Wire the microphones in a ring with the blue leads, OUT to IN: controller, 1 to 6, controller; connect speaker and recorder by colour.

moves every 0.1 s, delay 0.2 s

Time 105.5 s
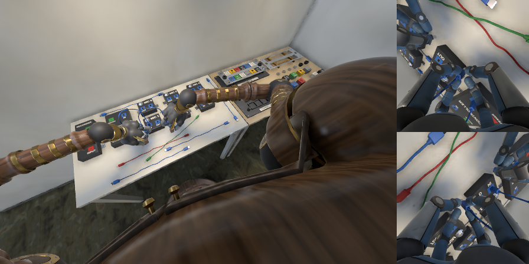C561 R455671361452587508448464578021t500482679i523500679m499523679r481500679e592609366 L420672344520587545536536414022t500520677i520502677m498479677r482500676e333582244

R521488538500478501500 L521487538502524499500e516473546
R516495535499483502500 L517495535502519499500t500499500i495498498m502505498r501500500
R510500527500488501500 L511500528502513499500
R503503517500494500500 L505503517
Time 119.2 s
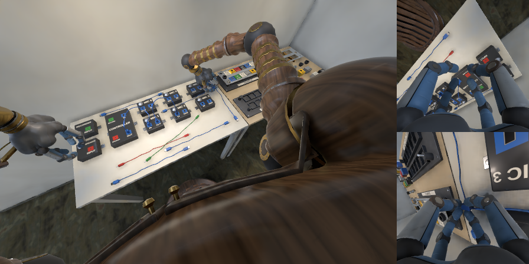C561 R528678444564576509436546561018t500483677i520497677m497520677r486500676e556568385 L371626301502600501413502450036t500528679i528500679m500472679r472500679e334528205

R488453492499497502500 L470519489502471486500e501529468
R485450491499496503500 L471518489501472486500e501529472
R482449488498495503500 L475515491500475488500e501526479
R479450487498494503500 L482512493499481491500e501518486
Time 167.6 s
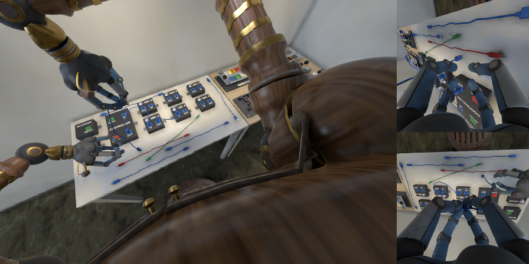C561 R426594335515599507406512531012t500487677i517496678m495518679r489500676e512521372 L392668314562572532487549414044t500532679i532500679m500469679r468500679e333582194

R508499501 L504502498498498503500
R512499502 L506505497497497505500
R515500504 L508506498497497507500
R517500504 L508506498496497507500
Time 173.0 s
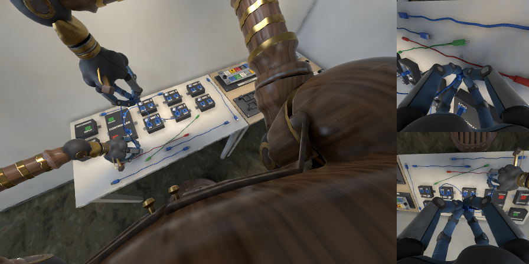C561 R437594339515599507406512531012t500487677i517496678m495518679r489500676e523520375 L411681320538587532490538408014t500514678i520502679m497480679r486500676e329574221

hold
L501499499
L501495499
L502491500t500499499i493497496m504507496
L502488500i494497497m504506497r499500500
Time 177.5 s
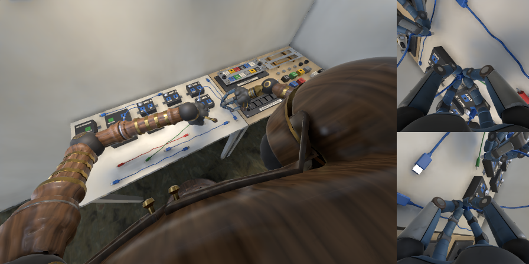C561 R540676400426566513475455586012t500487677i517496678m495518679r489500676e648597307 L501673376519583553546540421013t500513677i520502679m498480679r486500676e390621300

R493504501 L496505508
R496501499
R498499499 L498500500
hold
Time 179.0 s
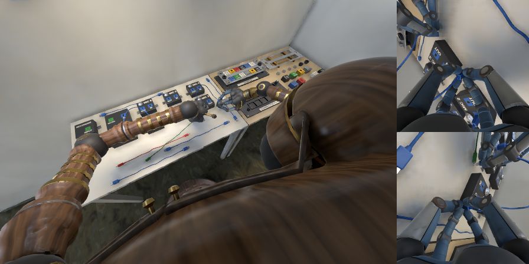C561 R535679402425564515479455587012t500487677i517496678m495518679r489500676e645601310 L500676383518581556550541424013t500513678i519502679m498480679r486500676e393624300

R493506500498500499500i495504498r499500501 Lm506509495
R494504501497500497500m504495497
R496501500496501492500t500498501i497504499m504497498r497499501 Lr501499500
R497498499496500487500t500495501i501504499m504501499r493500501
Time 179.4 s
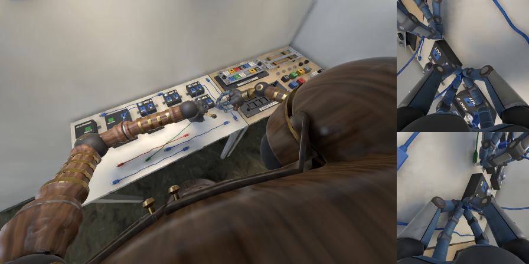C561 R533681402425565514480458589013t500486677i518496679m495518679r488501676e644603311 L500676383518581556550541424013t500514678i519502679m498481679r486501676e393624300

R497496500496500485500t500493502i504504500m504503500r491500502 Lm506508496r501500500
R497496500495500485500i504504500m504503500e489450544
R498495500496500487500i504505501m505503501e487457538
R498496500497500489500m505502500e488473527
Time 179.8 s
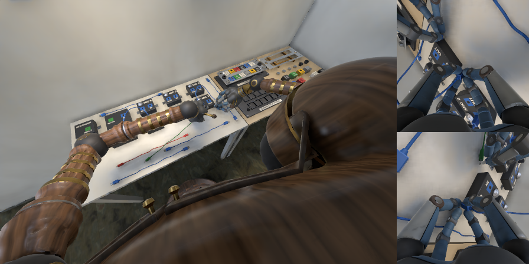C561 R532682403436577510475467591019t500481678i519497678m496520678r483500677e643588324 L500676383518581556550542424013t500514678i520502679m498481679r487500676e392623300

R499497499i502503500r499500500e492488515
R500498499500500498500i501503500e496495507
Rm503500500e498500503
Ri499502500m502499500
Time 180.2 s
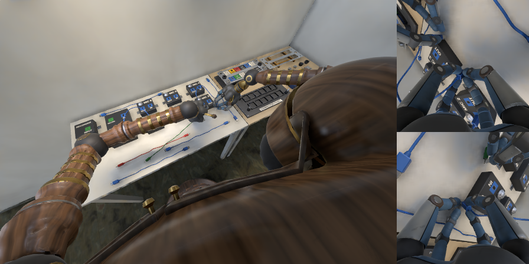C561 R533681403449586506470476592025t500478679i524500679m500523679r479500679e639574336 L500676383518581556550541424013t500514678i520502679m498481679r487500676e393623300

hold
Ri498502500m502498500
R499498498 L499498498
R501493497500498500500m502498499 L497493496500501500500
R502487496501495499500t500503500i498501499m501498499r502500500 L495487493499504501500i491494495
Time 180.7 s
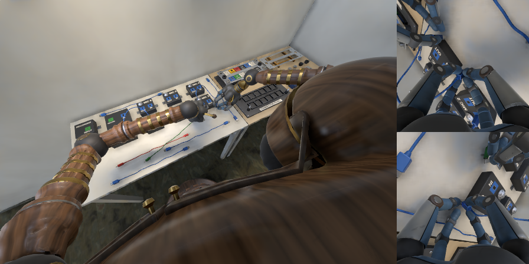C561 R533681403449586506470476592025t500478679i523500679m501524680r478500679e639573336 L500676383518581556550541424013t500514678i520502679m498481679r487500676e393623300

R501478496503489499500t500505500i498500499m500498499r505500500 L491478491497510502500e483478505
R496471495504483498500t500505500 L487470491496517502500e475468506
R485469497505477498500t500501500i497500499m500497499r501500500 L478470495494522502500e468464501
R473472499505472499500t500502498i493500497m500493497r503500497 L471476501494526501500e466464497
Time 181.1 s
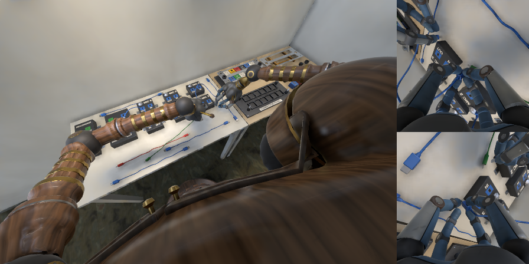C561 R533674401450586503459473587022t500482679i523500679m500523680r481500679e639571335 L497669380522583551540540418013t500513678i520502679m498481679r487500676e388619301

R464480503505472500500t500503497i491500496m500491496r505500496 L463486508495527500500
R458488506505475501500m501492496 L459495512496525499500t500498498i491498496m502509496e471472491
R460495507504480501500 L462502514497520498500e479478493
R468500507503485501500r501500500 L469506514499515498500t500498499e488491494
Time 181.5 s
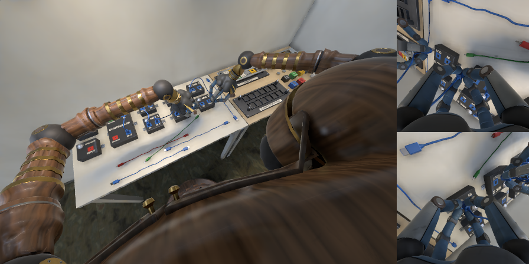C561 R521664402452587490428468562015t500485677i520498678m497520678r485500676e633568345 L485661381536587534506534406013t500513678i520502679m498481679r487500676e374605299

R480504506502492501500 L480507510500509499500r501499499e497501497
R490504505501497501500 L490506507500504499500i493497497m503507497r500499500e501502500
R496502502 L496504503500501500500t500499499i494497497m503506497r499499500e503503501
R499500500 Le503501502
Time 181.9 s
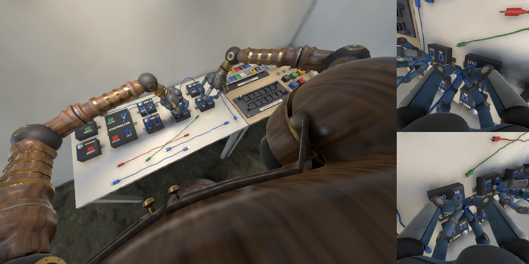C561 R509664404454587484418465545013t500486676i519497678m497519678r487500675e623572355 L474664386544586525488533406013t500514677i519503679m497481679r487501676e368600295

hold
Lt500499500
hold
hold
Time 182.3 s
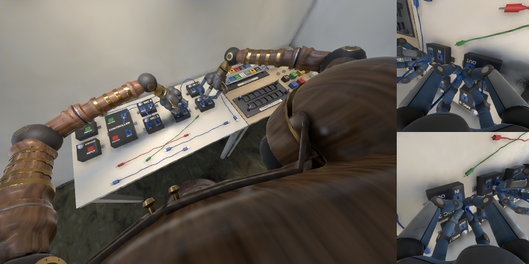C561 R508665405453587484418465545013t500486676i519497678m497519678r487500675e621573356 L473665386544586524488533406013t500514677i519503679m497481679r486501676e368600296

hold
hold
L499499499
hold
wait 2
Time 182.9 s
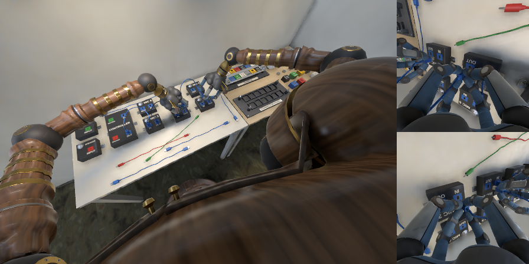C561 R508665405453587484418464545013t500486676i519497678m497519678r487500675e622573356 L473665387544586524488533406013t500514678i519503679m497481679r486501676e368600296

hold
hold
hold
hold
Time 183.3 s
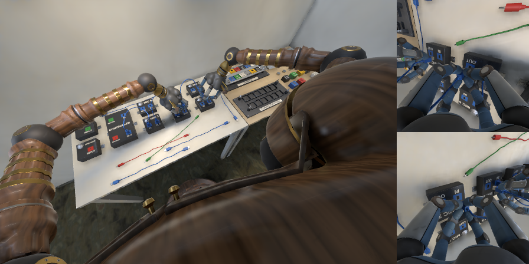C561 R508665405453587484418465545013t500486676i519497678m497519678r487500675e622573356 L473665387544586524488533406013t500514678i519503679m497481679r486501676e368600296

hold
hold
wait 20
R499503499500498500500 L499502499501502500500
R498506499500495500500 L499506499502505501500
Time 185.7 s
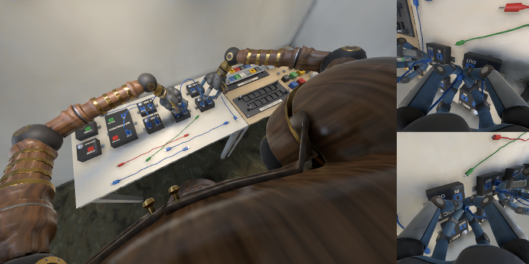C561 R508665405453587484418465545013t500486676i519497678m497519678r487500675e622573356 L473665387544586524488533406013t500514678i519503679m497481679r486501676e368600296

R497509499500493500500 L498510499503507502500
R496510499501492500500 L498512499504507502500
R497509498500494500500 L498509499503505501500
R499505499500497499500 L499505498502503501500
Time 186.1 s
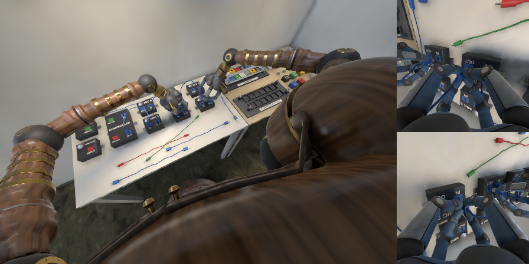C561 R508668405454587480416464540013t500486676i519497678m497519678r487500675e620576358 L473668387544586524481535408013t500514678i519503679m497481679r486501676e368601296

R499503499502499497500 L500503498500501502500
R499502498503500496500 L501502499498500503500
R499501498503500495500e490487510 L502501500497500506500
R499500498503500494500 L503500501496500507500
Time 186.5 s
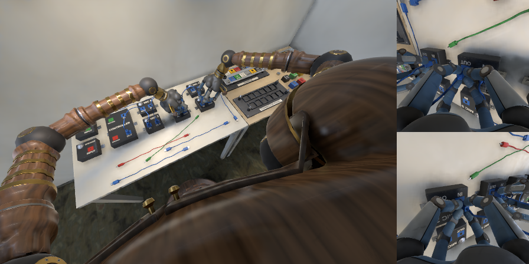C561 R507671405457588479413466534013t500486676i519497678m497519678r487500675e617578359 L472671387543587524476537410013t500514678i519503679m497481679r486501676e369602295

R499499499502500496500 L502500500497500505500
hold
hold
R500500498 Lt500498499i493497497m504507497r501500500
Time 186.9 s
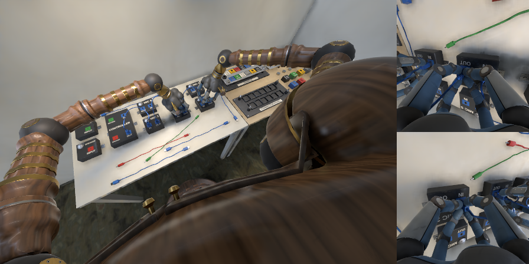C561 R507672405463591482410470533013t500486676i519497678m497519677r487500675e615572362 L473672387536591519473530409013t500514678i519503679m496481679r486500676e373598301

Li492497496m504508496r502500499
Lt500497499
hold
hold
